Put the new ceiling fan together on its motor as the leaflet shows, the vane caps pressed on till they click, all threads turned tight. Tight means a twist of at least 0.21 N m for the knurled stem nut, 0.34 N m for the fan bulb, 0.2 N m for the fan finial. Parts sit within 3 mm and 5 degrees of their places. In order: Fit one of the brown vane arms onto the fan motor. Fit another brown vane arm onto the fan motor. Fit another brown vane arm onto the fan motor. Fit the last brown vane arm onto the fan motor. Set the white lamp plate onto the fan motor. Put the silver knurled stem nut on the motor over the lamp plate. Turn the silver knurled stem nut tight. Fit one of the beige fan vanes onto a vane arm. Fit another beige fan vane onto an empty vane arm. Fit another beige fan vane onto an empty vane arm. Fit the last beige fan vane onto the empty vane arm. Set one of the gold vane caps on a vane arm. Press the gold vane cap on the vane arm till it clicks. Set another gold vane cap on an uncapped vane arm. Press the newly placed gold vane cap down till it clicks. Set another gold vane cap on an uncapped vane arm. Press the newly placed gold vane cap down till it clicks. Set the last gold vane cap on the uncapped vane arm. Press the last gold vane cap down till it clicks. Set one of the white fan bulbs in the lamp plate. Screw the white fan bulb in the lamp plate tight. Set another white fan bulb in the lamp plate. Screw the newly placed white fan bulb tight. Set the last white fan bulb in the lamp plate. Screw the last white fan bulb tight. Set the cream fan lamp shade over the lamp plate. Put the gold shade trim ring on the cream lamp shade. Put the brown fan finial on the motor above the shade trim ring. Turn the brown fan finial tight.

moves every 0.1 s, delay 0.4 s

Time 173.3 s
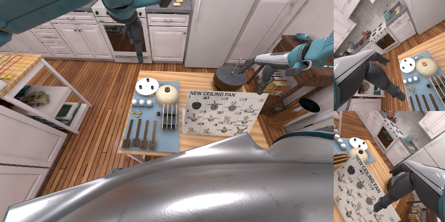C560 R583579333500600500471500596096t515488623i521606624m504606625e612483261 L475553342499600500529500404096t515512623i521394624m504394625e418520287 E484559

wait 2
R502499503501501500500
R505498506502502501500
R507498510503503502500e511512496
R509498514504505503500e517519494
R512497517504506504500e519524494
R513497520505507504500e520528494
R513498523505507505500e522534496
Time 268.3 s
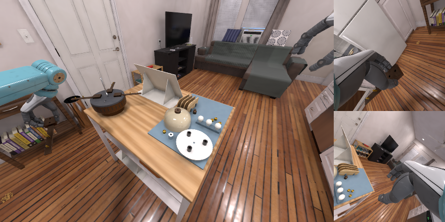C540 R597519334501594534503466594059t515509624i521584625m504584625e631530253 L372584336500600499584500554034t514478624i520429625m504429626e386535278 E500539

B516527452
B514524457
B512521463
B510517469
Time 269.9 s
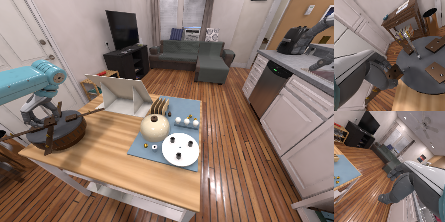C540 R597519334501594534503466594059t515509624i521584625m504584625e631530253 L372584336500600499584500554034t514478624i520429625m504429626e386535278 E500539

L482524503e503510504
L492519502
L498510500
hold
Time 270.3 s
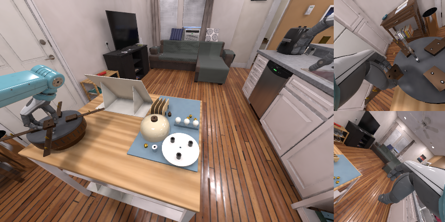C540 R597519334501594534503466594059t515509624i521584625m504584625e631530253 L365590337500600499584500554034t514478624i520429625m504429626e386536278 E500539

hold
hold
hold
L500501501499500500500
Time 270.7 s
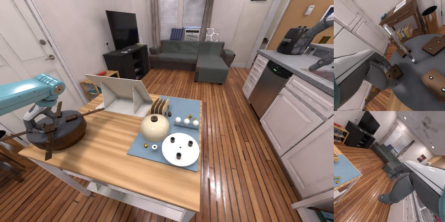C540 R597519334501594534503466594059t515509624i521584625m504584625e631530253 L362597338500600499584500554034t514478624i520429625m504429626e387539280 E500539

L500503501497500499500
L500505502495500498500
L500505502494500497500
L500505501495500498500
L500505501497500499500
L500505500498500499500
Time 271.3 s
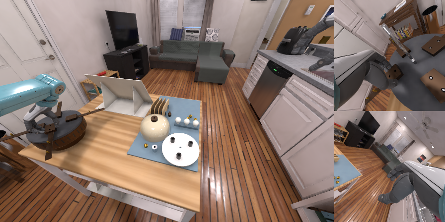C540 R597519334501594534503466594059t515509624i521584625m504584625e631530253 L362598338501600497584501554034t514478624i520429625m504429626e390540282 E500539

L500506500
L500506501
L500505501
L500503500
